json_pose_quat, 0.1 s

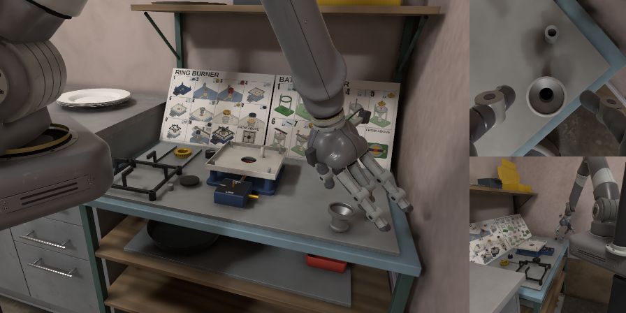R 580 -264 894, 40 -9 -91, -23 -97 0, 73, tips 0 -49 176, 30 124 157, 0 47 178, -30 125 156. Base. Camera -9 -561 1231, 61 68 -39, 75 -66 2
{"arm": {"position": [0.580, -0.264, 0.894], "rotation": [0.024, 0.971, -0.111, 0.210], "gripper": 0.073, "thumb": [0.000, -0.049, 0.176], "index": [0.030, 0.124, 0.157], "middle": [0.000, 0.047, 0.178], "ring": [-0.030, 0.125, 0.156]}, "base": [0.000, 0.000, 0.000]}

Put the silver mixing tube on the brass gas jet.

{"arm": {"position": [0.578, -0.263, 0.881], "gripper": 0.074, "thumb": [0.000, -0.050, 0.175], "middle": [0.000, 0.048, 0.178]}}
